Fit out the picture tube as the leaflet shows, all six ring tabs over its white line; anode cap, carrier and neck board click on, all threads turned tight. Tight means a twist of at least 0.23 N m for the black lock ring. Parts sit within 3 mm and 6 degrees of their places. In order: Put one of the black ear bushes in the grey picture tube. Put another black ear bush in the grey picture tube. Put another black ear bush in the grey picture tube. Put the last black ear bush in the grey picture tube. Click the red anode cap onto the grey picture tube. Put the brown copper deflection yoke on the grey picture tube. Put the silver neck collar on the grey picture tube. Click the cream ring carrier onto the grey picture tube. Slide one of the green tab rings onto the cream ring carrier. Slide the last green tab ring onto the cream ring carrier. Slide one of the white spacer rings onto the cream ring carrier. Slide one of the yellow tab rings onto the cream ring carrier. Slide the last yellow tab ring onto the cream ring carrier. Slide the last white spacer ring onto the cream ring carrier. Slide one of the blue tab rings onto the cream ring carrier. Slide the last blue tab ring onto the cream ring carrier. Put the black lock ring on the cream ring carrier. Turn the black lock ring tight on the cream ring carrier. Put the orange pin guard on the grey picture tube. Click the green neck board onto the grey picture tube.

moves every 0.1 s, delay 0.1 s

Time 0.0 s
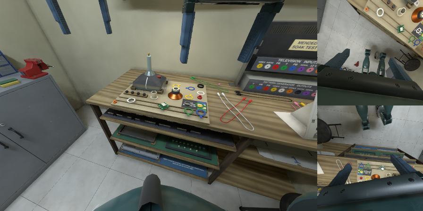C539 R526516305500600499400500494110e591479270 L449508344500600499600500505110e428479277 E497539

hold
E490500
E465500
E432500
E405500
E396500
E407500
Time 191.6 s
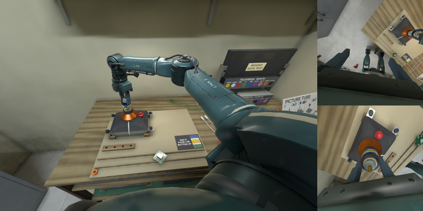C539 R452591371500600500568500426047e521533340 L396507300500600499582500557110e414479232 E466539

R500500500500552500500
R500500500500546500500
R500500500500537500500
R500500500500521500500
R500500500500508500500
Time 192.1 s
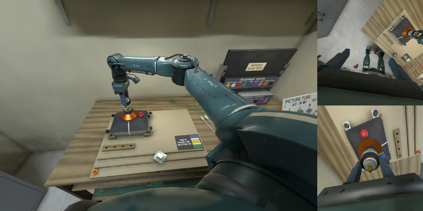C539 R453591371500600500495500400047e521532339 L396507300500600499582500557110e414479232 E466539

hold
hold
R500500500500500499514
hold
hold
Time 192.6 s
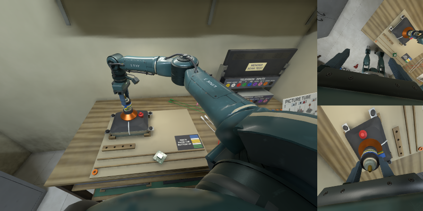C539 R452591371500600500492500400052e521532339 L396507300500600499582500557110e414479232 E466539

hold
R500500500500497500500
R500500500500486500500
R500500500500473500500
R501500500500460500500
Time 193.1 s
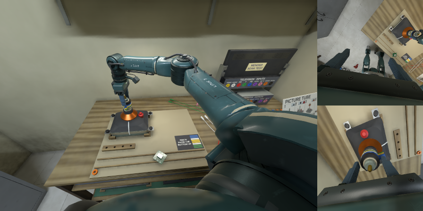C539 R452591371500600500505500400061e520532339 L396507300500600499582500557110e414479232 E466539

R501500500500452500500
R500500500500448499500
R500500500500446499500
R499500500500446500500
R500500500500447500500
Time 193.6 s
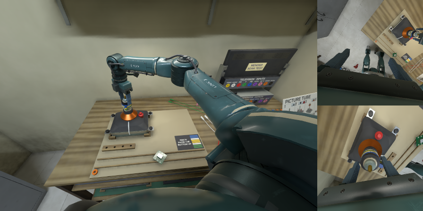C539 R453590371501600500574500433061e521533339 L396507300500600499582500557110e414479232 E466539

R500500500500447500500
R500500500500447499500
R500500500500447499500
R500500500500446500500
R500500500500446500500
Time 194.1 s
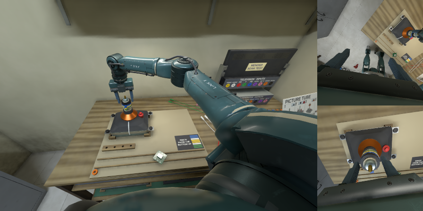C539 R453590371500600500595500531061e521534340 L396507300500600499582500557110e414479232 E466539

R500500500500447500500
R500500500500447499500
R500500500500447499500
R500500500500447500500
R500500500500447500500
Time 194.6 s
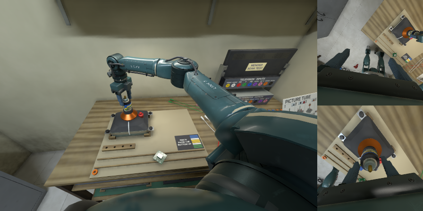C539 R453590371501600500539500592061e521535340 L396507300500600499582500557110e414479232 E466539

R500500500500447500500
R500500500500448499500
R500500500500454499500
R500500500500463500500
R500500500500479500500
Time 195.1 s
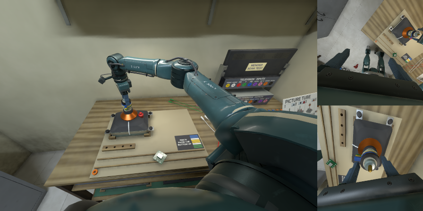C539 R453590371500600500445500584061e521536340 L396507300500600499582500557110e414479232 E466539

R500500500500492500500
hold
R500500500500500500460
R500500500500501500460
R500500500500501500460
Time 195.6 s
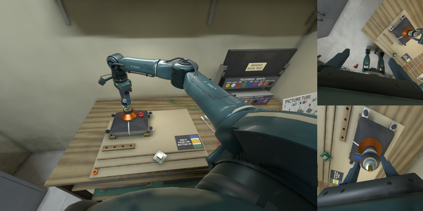C539 R453590371500600500435500576054e521536340 L396507300500600499582500557110e414479232 E466539

R500500500500500500460
R500500500500500500490
R500500500500500500490
R500500500500502500490
R500500500500512500500
R500501500500525500500
